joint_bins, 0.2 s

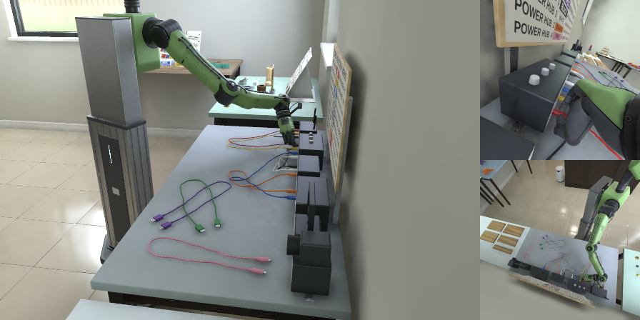R joints 13 45 55 -97 136, 307 -663 33, 0 -33 -95, -89 -44 15, 0, tips 16 37 106, 18 57 108, 7 45 63, -10 44 55. Torso joints 763. Base. Camera -1115 -1337 663, 76 51 -41, 56 -83 0

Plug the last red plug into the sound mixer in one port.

128 128 130 126 127 0 126 116 135 126 141 135 128 128 128 128 128 128 128 128 128 128
